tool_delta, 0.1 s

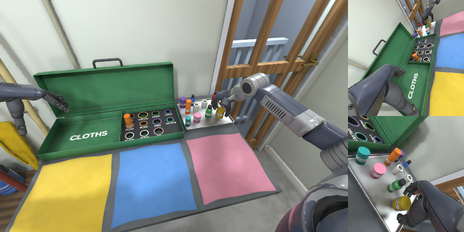R 232 457 542, 15 99 9, -52 0 85, 53, tips 15 13 124, 24 81 125, 6 81 125, -10 40 66, -22 39 60. L -386 298 314, 0 100 0, -55 0 -84, 96, tips 15 12 123, 21 -106 124, 4 -106 125, -13 -107 122, -28 -104 102. Base. Head -12 42. Camera 500, 0 67 74, 100 0 0

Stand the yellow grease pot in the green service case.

R500501499500500500492t500507500i500495500m500495500r500500500l500500500 L500500500 B500500500 E500501
